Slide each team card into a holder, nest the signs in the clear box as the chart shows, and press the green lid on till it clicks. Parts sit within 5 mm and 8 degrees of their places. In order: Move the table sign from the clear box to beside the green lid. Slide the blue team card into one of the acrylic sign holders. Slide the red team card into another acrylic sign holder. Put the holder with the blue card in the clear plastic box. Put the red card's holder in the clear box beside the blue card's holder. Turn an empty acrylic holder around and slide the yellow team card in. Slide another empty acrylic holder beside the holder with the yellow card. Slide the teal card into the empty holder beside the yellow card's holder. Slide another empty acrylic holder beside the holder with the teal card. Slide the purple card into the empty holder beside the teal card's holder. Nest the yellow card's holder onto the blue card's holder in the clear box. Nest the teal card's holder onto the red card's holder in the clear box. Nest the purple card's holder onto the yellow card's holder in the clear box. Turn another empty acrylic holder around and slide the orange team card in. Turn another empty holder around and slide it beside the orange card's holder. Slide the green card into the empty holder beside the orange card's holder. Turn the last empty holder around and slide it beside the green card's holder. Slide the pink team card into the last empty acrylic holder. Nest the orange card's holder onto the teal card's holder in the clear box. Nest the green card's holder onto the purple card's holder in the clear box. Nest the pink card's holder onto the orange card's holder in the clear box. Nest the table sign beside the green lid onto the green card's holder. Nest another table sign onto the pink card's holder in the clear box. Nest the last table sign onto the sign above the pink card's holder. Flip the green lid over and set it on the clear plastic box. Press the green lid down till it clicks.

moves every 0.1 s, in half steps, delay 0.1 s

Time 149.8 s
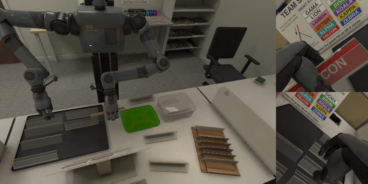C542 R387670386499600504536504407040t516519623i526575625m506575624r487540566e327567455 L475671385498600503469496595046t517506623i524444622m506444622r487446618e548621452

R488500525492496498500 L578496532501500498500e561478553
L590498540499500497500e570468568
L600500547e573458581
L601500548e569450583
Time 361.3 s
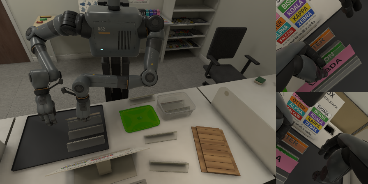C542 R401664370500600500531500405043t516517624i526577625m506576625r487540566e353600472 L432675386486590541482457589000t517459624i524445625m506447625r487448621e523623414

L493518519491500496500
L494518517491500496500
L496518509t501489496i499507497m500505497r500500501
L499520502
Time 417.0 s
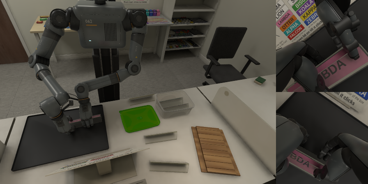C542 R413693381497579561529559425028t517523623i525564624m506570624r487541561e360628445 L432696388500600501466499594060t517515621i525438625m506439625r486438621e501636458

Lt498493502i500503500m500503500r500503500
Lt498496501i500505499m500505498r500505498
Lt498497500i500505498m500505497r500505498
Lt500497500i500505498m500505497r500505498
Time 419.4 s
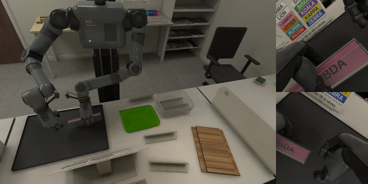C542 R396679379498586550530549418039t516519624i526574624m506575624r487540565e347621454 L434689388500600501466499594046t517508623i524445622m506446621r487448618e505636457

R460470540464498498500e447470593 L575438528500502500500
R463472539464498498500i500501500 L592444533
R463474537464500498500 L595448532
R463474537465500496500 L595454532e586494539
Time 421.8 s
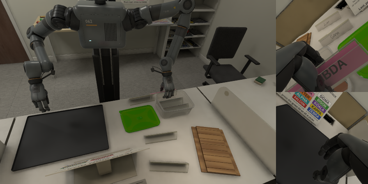C542 R380668393500600500533500406040t516519624i526575624m506575625r487540566e336609498 L562670432500600499472501596046t517508623i524445622m506446621r487448618e574546497

L558498522
L531498513
L520498508
L517498505
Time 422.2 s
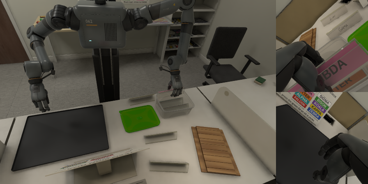C542 R380667394500600500533500406040t516519624i526575624m506575625r487540566e336609498 L571670436500600500472500596046t517508623i524445622m506446621r487448618e572543497

L521498506
L527496509501498498500e500500517
L524496510e502508531
L513500505e504512528
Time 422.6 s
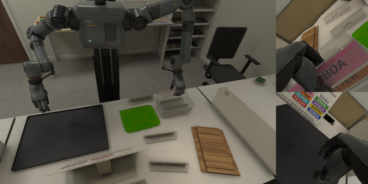C542 R380667394500600500533500406040t516519624i526575624m506575625r487540566e336609498 L576670437501600500471500596046t517508623i524445622m506446621r487448618e572544500

hold
hold
hold
L498498499499500502500
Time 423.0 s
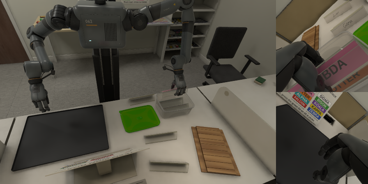C542 R380668393500600500533500406040t516519624i526575624m506575625r487540566e336609498 L577670437501600500471500596046t517508623i524445622m506446621r487448618e573545502

hold
hold
hold
L502504496493502497500
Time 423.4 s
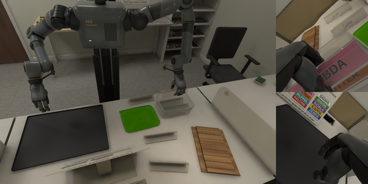C542 R380667394500600500533500406040t516519624i526575624m506575625r487540566e336609498 L576670437500600500471500596046t517508623i524445622m506446621r487448618e573544502

L500508496483502493500e507522514
L498512495477504493500e510530513
L495512491474504494500e511532511
L499512497481502494500
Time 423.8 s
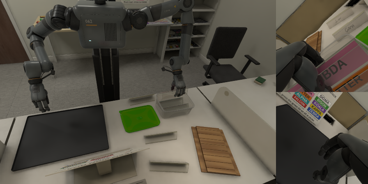C542 R380667394500600500533500406040t516519624i526575624m506575625r487540566e336609498 L576672436504599486474515595046t517508623i524445622m506446621r487448618e575550504

L496506494484502496500
L496506498491502496500
L498504499494500498500
L498502499496500498500
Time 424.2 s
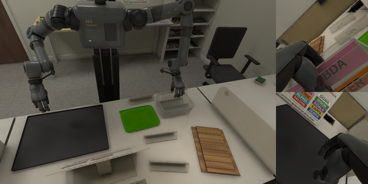C542 R380667394500600500533500406040t516519624i526575624m506575625r487540566e336609498 L576673434507597477476524594046t517508623i524445622m506446621r487448618e576553503

hold
hold
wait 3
L498498499500502500500
hold
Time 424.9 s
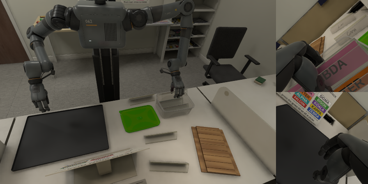C542 R380667394500600500533500406040t516519624i526575624m506575625r487540566e336609498 L576673434507597476476525594046t517508623i524445622m506446621r487448618e576553503

hold
L499502497498500499500
L498508495488502497500e507518494
L498510495483504495500e509526495
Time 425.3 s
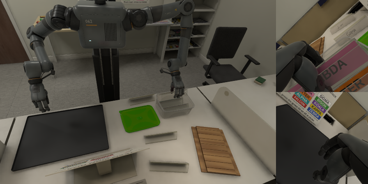C542 R380667394500600500533500406040t516519624i526575624m506575625r487540566e336609498 L575674434507596475477526594046t517508623i524445622m506446621r487448618e576554502

L499506497486502497500e503524519
L500502500
L499498502498500499500
hold
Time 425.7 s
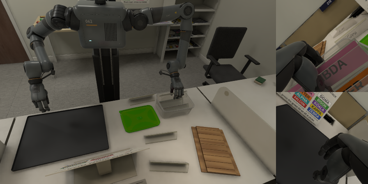C542 R380667394500600500533500406040t516519624i526575624m506575625r487540566e336609498 L576675433509594467478534592046t517508623i524445622m506446621r487448618e577558504

hold
hold
hold
L500504500
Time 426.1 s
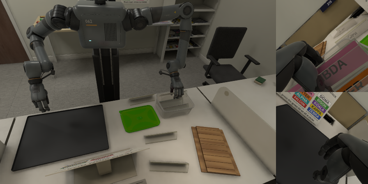C542 R380667394500600500533500406040t516519624i526575624m506575625r487540566e336609498 L576675433509594467478534591046t517508623i524445622m506446621r487448618e577558504

L500520500
L501538498
L503552499
L502556501
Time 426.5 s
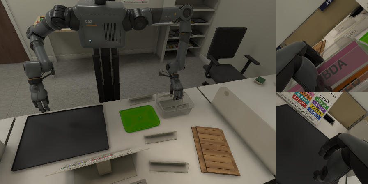C542 R380667394500600500533500406040t516519624i526575624m506575625r487540566e336609498 L576680433509594467479534591046t517508623i524445622m506446621r487448618e578566507

L500546500
L500530500
L498516504
L498506504
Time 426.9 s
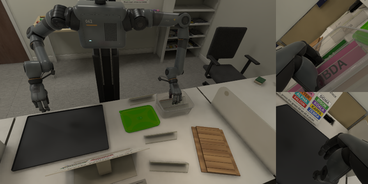C542 R380667394500600500533500406040t516519624i526575624m506575625r487540566e336609498 L576689432509594467478534592046t517508623i524445622m506446621r487448618e577574509

hold
hold
Lt501499501i500497500m500497501r500497501
Lt500501500m500497500
Lr500497500
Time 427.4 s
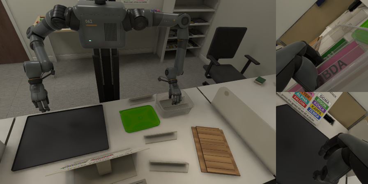C542 R380668394500600500533500406040t516519624i526575624m506575625r487540566e336609498 L576689433509594468479534592049t517509623i524444622m506445621r487446618e577574509

Lt500503499i500497500m500497500r500497500
Li500496500m500496501r500497501
Li500496501m500496502r500496501
Lm500495502
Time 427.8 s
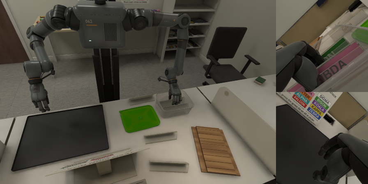C542 R380667394500600500533500406040t516519624i526575624m506575625r487540566e336609498 L576689433509594467478534591055t517512622i525440622m506441621r486442619e577574509

L500500500m500495502
Lm500495501
Lt500499501m500497501
Lm500499500
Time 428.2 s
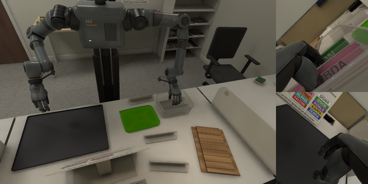C542 R380667394500600500533500406040t516519624i526575624m506575625r487540566e336609498 L576689433509594467478534591059t517512622i525438623m506437623r486440619e577574509

Lm500503500
Lm500504499
Lt500501500m500504499e498504510
Lt500502499m500501499e495510524
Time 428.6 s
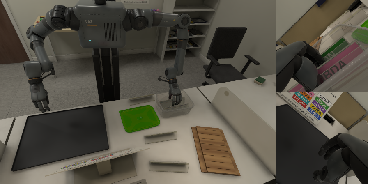C542 R380667394500600500533500406040t516519624i526575624m506575625r487540566e336609498 L576689433509594467479534591057t517512622i525438623m506439622r486440619e577575509

L500500500t500504498e492516529
L500500500t499508497m500499500e491516533
Lt500505498e488522534
L497502501e486522540
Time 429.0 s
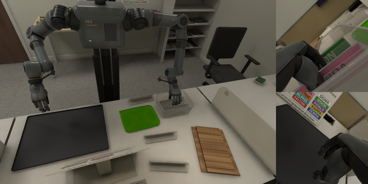C542 R380667394500600500533500406040t516519624i526575624m506575625r487540566e336609498 L576689433509594467478534591061t516516620i525438623m506440622r486440619e575578516

Lm500499501e483526541
L499502502499500502500m500498501e481528542
L499500502e478528543
Lm500497501e476528542
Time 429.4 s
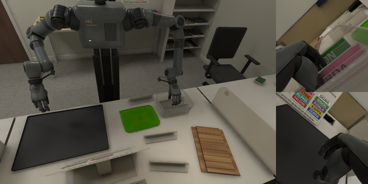C542 R380667394500600500533500406040t516519624i526575624m506575625r487540566e336609498 L576689433509594466478535591062t517517620i525438623m506439622r486440619e571584525

L499494502e481518531
L500484504
L498462506m500499500
L495440507m500501499
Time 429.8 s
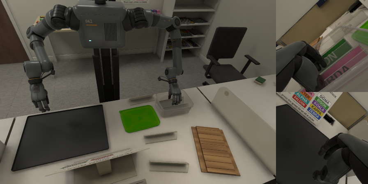C542 R380667394500600500533500406040t516519624i526575624m506575625r487540566e336609498 L576687434509594467478535591064t517518620i525438623m506437623r486440619e569583530

L495430507508500501500m500502499e495444522
L498430506517498505500t500502499e489452528
L501444503520498508500m500501500e498452510
L501470498517500507500t500503499e512450477
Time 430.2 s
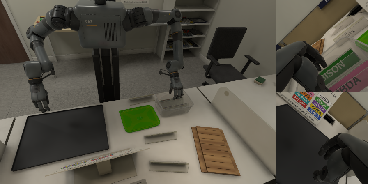C542 R380667394500600500533500406040t516519624i526575624m506575625r487540566e336609498 L576672435507596475476526594064t517519619i525438623m506439622r486440619e568572534

L500486494512500503500i500501501m500501501r500500501e513464473
L503492493512498503500i500503500m500502501e506484485
L503486493509498504500e499494502
L503486497509498504500i500501500m500501501r500500501e495502513
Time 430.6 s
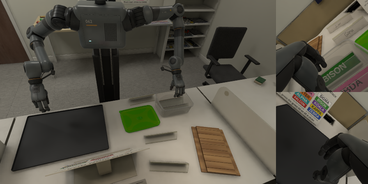C542 R380668393500600500533500406040t516519624i526575624m506575625r487540566e336609498 L576669435504599485475515596065t517521619i525440624m506440623r486440620e570566531

L506486496510498502500i500501500m500500501e493512512
L505490498513498501500m500499501e492514514
L505492498514498502500e497506507
L502494501516498504500e501500498
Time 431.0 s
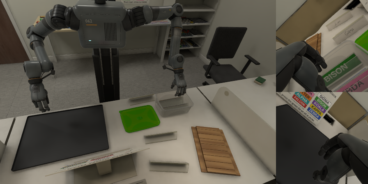C542 R380668394500600500533500406040t516519624i526575624m506575625r487540566e336609498 L577667435502600494473506596064t517521619i525441623m506440624r486440621e569568533

hold
hold
hold
L500502496
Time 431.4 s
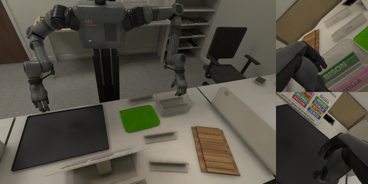C542 R380667394500600500533500406040t516519624i526575624m506575625r487540566e336609498 L577666435500600500473500596064t517521619i525441623m506440624r486440621e569568532

L498516473e511534485
Re500500500 L496534451501498498500e515558467
L500546448e514566465
L501554461500498500500e508564469
